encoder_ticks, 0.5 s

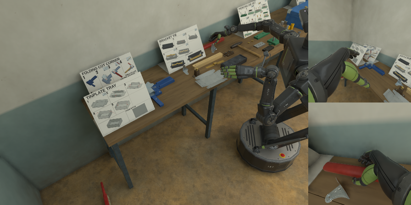R joints 73 74 -94 55 129 -17 18, 580 -627 41, 55 40 -73, 65 -76 7, 59, tips 15 10 124, 21 85 126, 4 83 125, -12 84 121, -28 86 109. L joints 46 31 8 133 40 -95 61, 485 246 348, 63 -55 -55, -78 -46 -43, 96, tips 15 12 123, 21 -106 124, 4 -106 125, -13 -107 122, -28 -104 102. Torso joints 353. Base. Camera 638 1365 1172, 21 -68 -70, -97 -21 -9
2884,2891,981,2677,3516,1855,2249,59,15,10,124,21,85,126,4,83,125,-12,84,121,-28,86,109,2568,2402,2140,3560,2500,972,2747,96,15,12,123,21,-106,124,4,-106,125,-13,-107,122,-28,-104,102,353,0,0,2048

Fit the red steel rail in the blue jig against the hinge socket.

2838,2871,1013,2655,3552,1868,2208,59,15,10,124,21,84,126,4,84,125,-12,84,121,-28,86,109,2568,2402,2139,3560,2500,972,2748,96,15,12,123,21,-106,124,4,-106,125,-13,-107,122,-28,-104,102,353,0,0,2048
